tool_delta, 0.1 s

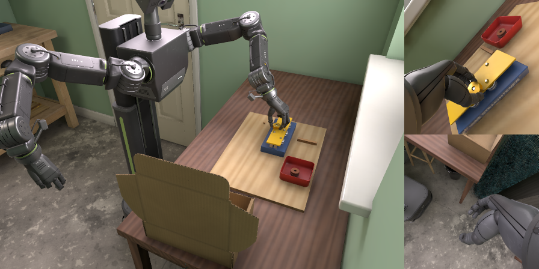R -462 622 642, -32 85 42, 74 50 -45, 43, tips 13 11 104, 20 67 105, 5 67 105, -8 34 56, -18 33 50. L 274 691 982, 0 100 0, -82 -1 57, 23, tips 18 -21 104, 20 -57 106, 4 -56 105, -8 -33 52, -17 -33 47. Base. Camera 770, -2 60 80, 100 3 0

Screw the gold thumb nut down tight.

R499501500500500500501t500500500i500501500m500500500r500500500l500500500 L502500500501500507485t496471488i498518494m501514494r500500498l500500499 B500500500
